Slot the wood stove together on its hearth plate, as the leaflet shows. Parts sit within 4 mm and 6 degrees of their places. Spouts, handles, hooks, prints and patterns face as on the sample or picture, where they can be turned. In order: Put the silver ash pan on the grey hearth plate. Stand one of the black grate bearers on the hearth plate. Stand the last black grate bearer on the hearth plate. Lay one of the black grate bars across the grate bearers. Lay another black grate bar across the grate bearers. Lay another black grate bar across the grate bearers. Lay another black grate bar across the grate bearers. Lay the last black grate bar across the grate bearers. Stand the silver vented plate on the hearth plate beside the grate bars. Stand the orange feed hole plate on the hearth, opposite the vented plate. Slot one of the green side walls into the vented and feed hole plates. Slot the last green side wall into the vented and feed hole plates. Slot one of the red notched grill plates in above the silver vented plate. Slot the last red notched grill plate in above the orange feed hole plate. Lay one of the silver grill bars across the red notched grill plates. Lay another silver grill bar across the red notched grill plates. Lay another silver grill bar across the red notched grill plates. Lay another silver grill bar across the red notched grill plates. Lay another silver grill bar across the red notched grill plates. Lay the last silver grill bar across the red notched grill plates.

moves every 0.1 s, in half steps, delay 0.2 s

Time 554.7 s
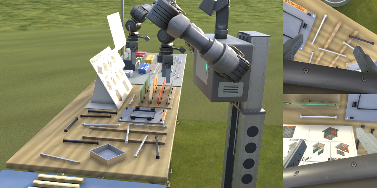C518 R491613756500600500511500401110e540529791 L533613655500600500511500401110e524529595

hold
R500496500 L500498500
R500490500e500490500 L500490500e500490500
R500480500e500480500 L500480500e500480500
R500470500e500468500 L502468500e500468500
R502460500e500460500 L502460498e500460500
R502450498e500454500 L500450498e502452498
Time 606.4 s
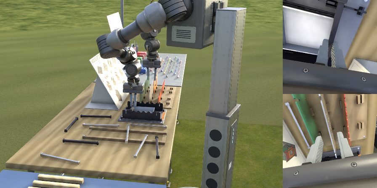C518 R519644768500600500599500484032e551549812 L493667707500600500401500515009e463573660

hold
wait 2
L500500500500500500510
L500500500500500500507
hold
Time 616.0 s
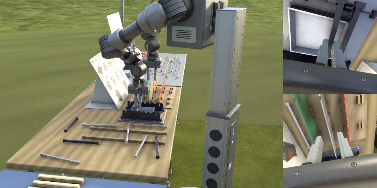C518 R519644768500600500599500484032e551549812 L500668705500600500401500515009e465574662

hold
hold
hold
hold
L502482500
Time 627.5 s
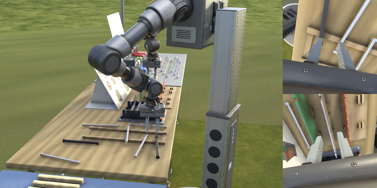C518 R519644768500600500599500484032e551549812 L518666612500600499400500503033e468571572

L514504461
L505502484
hold
hold
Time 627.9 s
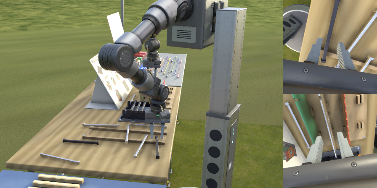C518 R519644768500600500599500484032e551549812 L522667600500600500400500501033e480565555

L502500500
L502500500
hold
hold
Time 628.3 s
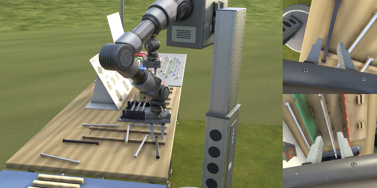C518 R519644768500600500599500484032e551549812 L522667600500600500400500501033e481565554

L500520500504500500495
L500538500508500500493
L502546500512500499500
L500542502512500499500e505520510
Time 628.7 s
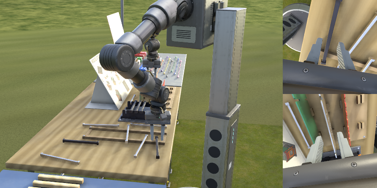C518 R519644768500600500599500484032e551549812 L522669600500600502400500501033e481565554

L500534502
L498524502
L500512500
hold
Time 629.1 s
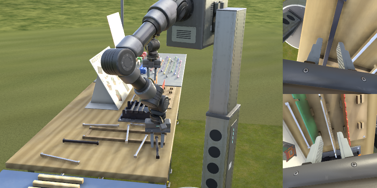C518 R519644768500600500599500484032e551549812 L522677600500600508400500501026e482569556

L502500500
L502500500500500500474
hold
hold
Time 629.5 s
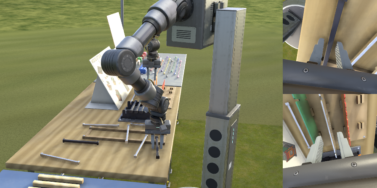C518 R519644768500600500599500484032e551549812 L522678600500600508400500501019e483570556

hold
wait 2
L500480500
L496460504
L488446529
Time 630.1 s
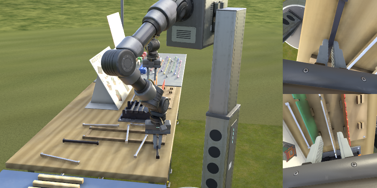C518 R519644768500600500599500484032e551549812 L522678600500600508400500501009e483570556

L479446561500502500500
L471454592
L468466606500504500500e432522584
L468474614500506500500e411532629
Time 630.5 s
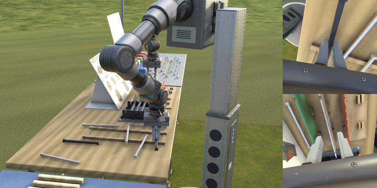C518 R519644767500600500599500484032e551549812 L520669606500600508400500501009e480566555

L470478616e399532676
L474478616498504500500e402526718
L476478613496504500500
L480480611494506500500
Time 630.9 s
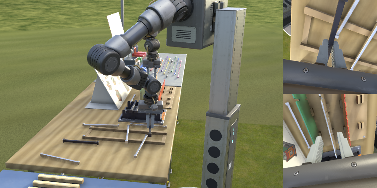C518 R519644768500600500599500484032e551549812 L514663628501600509400500504009e465572578

L484482613492506500500e477490706
L490486617494504502500e498486682
L498490618494504502500
L502494620496504500500
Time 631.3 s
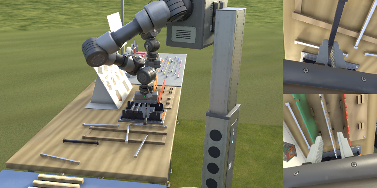C518 R519644768500600500599500484032e551549812 L509659651501600506400500508009e453572621

L507496622496506500500
L510498620496506500500
L514500619
L516506611498504500500
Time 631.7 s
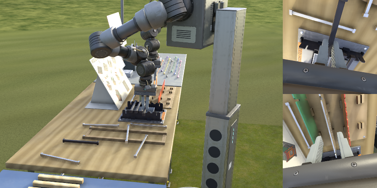C518 R519644768500600500599500484032e551549812 L509658674500600503401500511009e456569649

L517514599498504500500e544496578
L516518573
L511516549500502502500
L505510524
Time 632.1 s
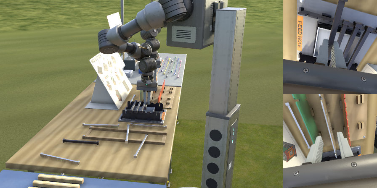C518 R519644768500600500599500484032e551549812 L512660697500600500401500514009e464568667

hold
hold
hold
L500498500
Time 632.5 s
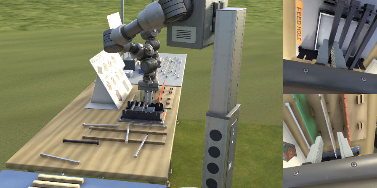C518 R519644768500600500599500484032e551549812 L513662704499600500401499515009e468569672

L502502500
L502512502
L502522500
L500526500
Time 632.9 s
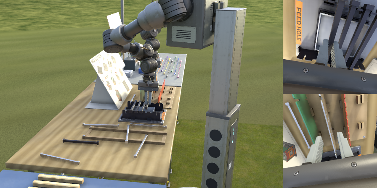C518 R519644768500600500599500484032e551549812 L513662704500600500401500515009e468569672

L500524498
L500518500
L500512498
hold
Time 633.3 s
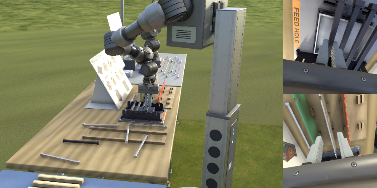C518 R519644768500600500599500484032e551549812 L514667704499600500401499515009e469572671

L500500500
hold
hold
L500502500500500500510
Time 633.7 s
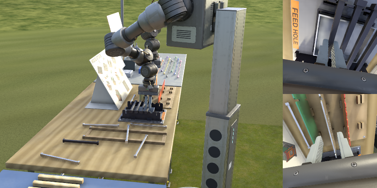C518 R519644768500600500599500484032e551549812 L514668704499600500401499515009e470573670

L500502500500500500507
hold
hold
hold
hold
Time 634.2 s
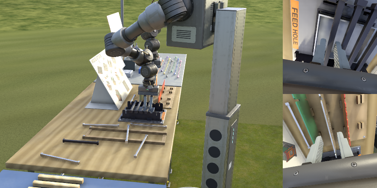C518 R519644768500600500599500484032e551549812 L514669704499600500401500515019e470573671

hold
hold
L500480500
L498460496500502500500
L483450481500510500500
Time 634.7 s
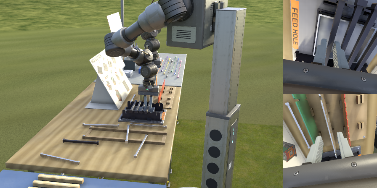C518 R519644768500600500599500484032e551549812 L514669704500600500401500515016e470573670

L466454462500518500503
L447470441500528500500e443462449
L432486428500536500504e440466429
L426498420500540498500e441472413
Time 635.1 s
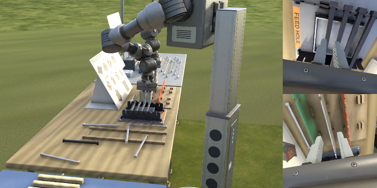C518 R519644768500600500599500484032e551549812 L511660700499600500402499521016e465567668

L425500418500542498500
L425502418500542500500
L425504418500542500504
L426508420500540500500
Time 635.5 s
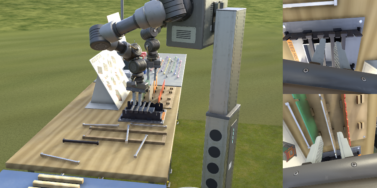C518 R519644768500600500599500484032e551549812 L496658685500600500411500546020e453561652

L428512420498540500500e473472401
L425514418498542500500e481472405
L426512420500542500503e489478398
L426512420500542500500e496484392
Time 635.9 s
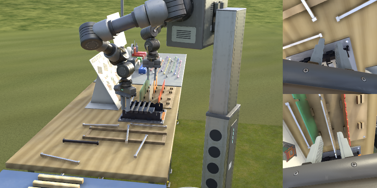C518 R519644768500600500599500484032e551549812 L482660668500600500428500569024e446556630

L426514420500542500500e506494390
L425514418500542500500
L425514416500542500503
L426512420500542502500e514484421
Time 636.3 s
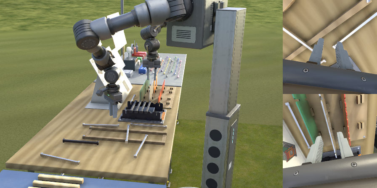C518 R519644768500600500599500484032e551549812 L467662652500600500451500587027e445553610

L426512420500542502500e518490425
L425512418500542500500e517488437
L425512418500542500503
L430512424500540500500e516494455
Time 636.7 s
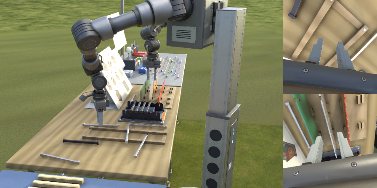C518 R519644768500600500599500484032e551549812 L452665636500600500478500597030e448550593

L436512431500536500500
L451508447500528500500
L464504464500520502500
L483502481
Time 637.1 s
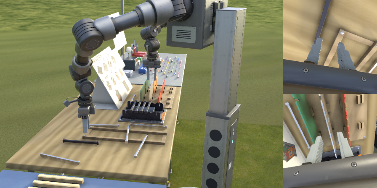C518 R519644768500600500599500484032e551549812 L438668620501600500505500600033e451549584

hold
L500500500
hold
hold
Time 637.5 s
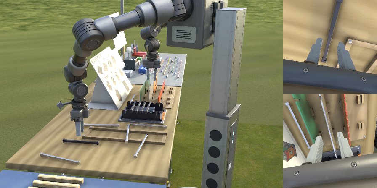C518 R519644768500600500599500484032e551549812 L433669615500600500514500599033e451549583

L500518502500500500494
L500538502500500500493
L500546500
L500544500
L500534500
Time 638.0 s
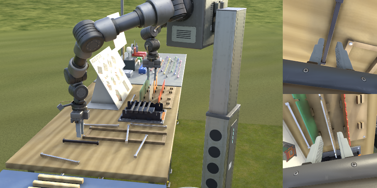C518 R519644768500600500599500484032e551549812 L433672615500600500514500599026e451551585

L502524500
L500512500
hold
hold
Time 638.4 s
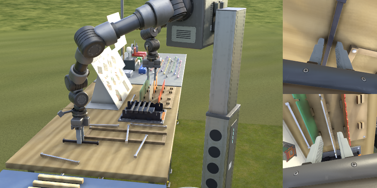C518 R519644768500600500599500484032e551549812 L433679615500600500514500599026e452557588

L502498500500500500474
hold
hold
L500500500
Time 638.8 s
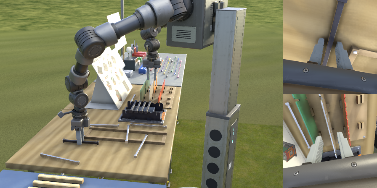C518 R519644768500600500599500484032e551549812 L433680615500600500514500599021e452557588

hold
hold
L500480500
L502462504
L517446517500492500500
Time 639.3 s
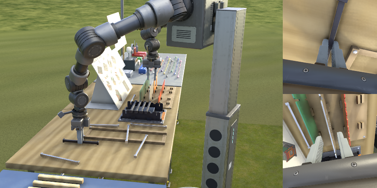C518 R519644768500600500599500484032e551549812 L433680615500600500513500599009e452557588

L536444536500482500500
L557452557500470500500e494480498
L572468572500464500500e491496519
L580478580500460500500
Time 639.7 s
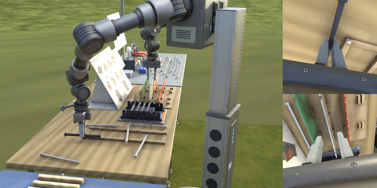C518 R519644768500600500599500484032e551549812 L436671618500600500508500600009e452551584

L583480582500458498500
L582480580500458498500
L583480582502458500500
L583480582502460500500e490524569
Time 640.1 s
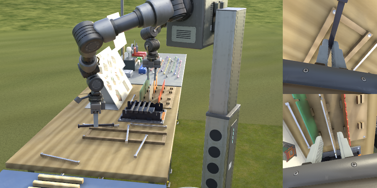C518 R519644768500600500599500484032e551549812 L451665633500600500481500598009e450552589

L585480582500458500500e488524583
L583480582500458498500e493526595
L580482580500458498500e499528598
L583482582500458500500e504530608
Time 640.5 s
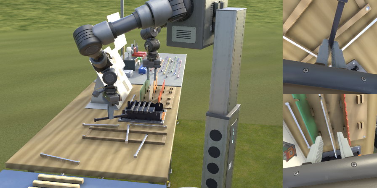C518 R519644768500600500599500484032e551549812 L468661650499600500454499589009e448557602

L582486580500458500500e514532615
L585492582500458500500e522534619
L583496582500458500500e527522627
L583498582500458500500e533512632
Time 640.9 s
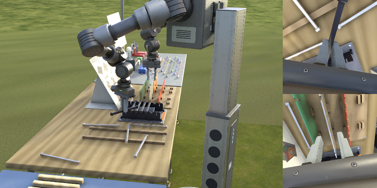C518 R519644768500600500599500484032e551549812 L484658666500600500430500572009e448564623

L583498582500458500500e539500634
L585498582500458498500e549498630
L582500580500458498500e557494623
L576506574500460500500e560496607
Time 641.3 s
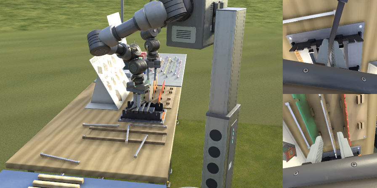C518 R519644768500600500599500484032e551549812 L500658683500600500413500549009e455567649

L568510566500464500500e561508583
L551516549502474500500e549518551
L534518532502482500500
L517512515
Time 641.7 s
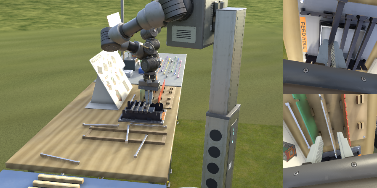C518 R519644768500600500599500484032e551549812 L516659698500600499403500523009e467567671

hold
hold
hold
L500510498
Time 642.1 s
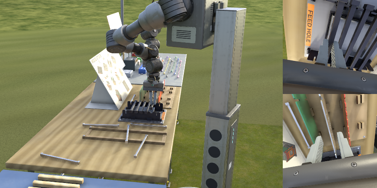C518 R519644768500600500599500484032e551549812 L520662703500600500401500515009e471570675

L500518498
L500524498
L500522500
L500520498
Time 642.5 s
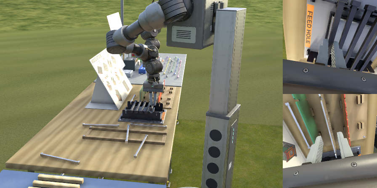C518 R519644768500600500599500484032e551549812 L520664702500600500401500516009e472571675

L500514498
L500508500
L500502500
hold
